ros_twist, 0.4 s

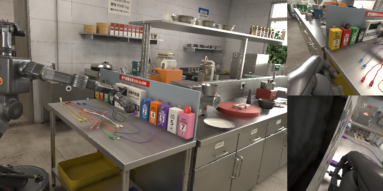R 375 -804 36, 19 -33 -92, -48 -85 20, 1, tips 19 34 106, 19 55 107, 7 45 63, -11 43 55, -23 42 51. L 575 -17 134, -47 -47 -74, -71 70 0, 13, tips 15 -27 124, 15 -66 125, 6 -44 74, -10 -41 66, -21 -39 59. Base. Camera -1091 -1430 526, 92 34 -21, 36 -93 6

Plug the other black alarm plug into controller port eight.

right_twist: {linear: {x: 0.000, y: -0.001, z: 0.006}, angular: {x: 0.00, y: 0.00, z: 0.00}}
right_gripper: {position: 0.000}
right_thumb: {thumb_x: 0.002, thumb_y: 0.015, thumb_z: -0.011}
right_index: {index_x: 0.002, index_y: -0.011, index_z: -0.010}
right_middle: {middle_x: 0.000, middle_y: 0.000, middle_z: 0.000}
right_ring: {ring_x: 0.000, ring_y: 0.000, ring_z: 0.000}
right_little: {little_x: 0.000, little_y: 0.000, little_z: 0.000}
left_twist: {linear: {x: 0.000, y: -0.001, z: 0.000}, angular: {x: 0.00, y: 0.00, z: 0.00}}
left_gripper: {position: 0.013}
left_thumb: {thumb_x: 0.000, thumb_y: 0.000, thumb_z: 0.000}
left_index: {index_x: 0.000, index_y: 0.000, index_z: 0.000}
left_middle: {middle_x: 0.000, middle_y: 0.000, middle_z: 0.000}
left_ring: {ring_x: 0.000, ring_y: 0.000, ring_z: 0.000}
left_little: {little_x: 0.000, little_y: 0.000, little_z: 0.000}
cmd_vel: {linear: {x: 0.000, y: 0.000}, angular: {z: 0.000}}
